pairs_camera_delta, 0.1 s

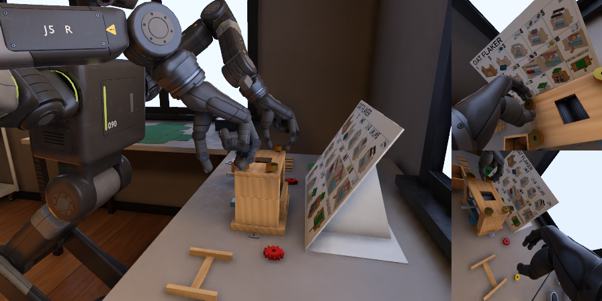R -3 19 498, 2 96 28, 96 -10 28, 40, tips 15 19 124, 24 74 125, 6 74 125, -10 40 66, -21 39 59. L 142 -16 802, 2 96 28, -100 0 9, 29, tips 15 -24 125, 24 -68 126, 6 -69 125, -10 -41 66, -21 -39 60. Base. Camera 377, -2 -96 -28

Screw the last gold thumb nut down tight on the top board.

R: position x=+1 y=+0 z=+0 grip=+1 thumb thumb_x=+0 thumb_y=+0 thumb_z=+0 index index_x=+0 index_y=+0 index_z=+0 middle middle_x=+0 middle_y=+0 middle_z=+0 ring ring_x=+0 ring_y=+0 ring_z=+0 little little_x=-1 little_y=+0 little_z=+0 | L: position x=+1 y=+0 z=-1 rotation rx=-0.6 ry=-29.3 rz=-8.4 grip=+1 thumb thumb_x=+0 thumb_y=-1 thumb_z=+0 index index_x=+0 index_y=+0 index_z=+0 middle middle_x=+0 middle_y=+0 middle_z=+0 little little_x=+0 little_y=+0 little_z=+0 | base forward=+0 left=+0 turn_left=+0.0
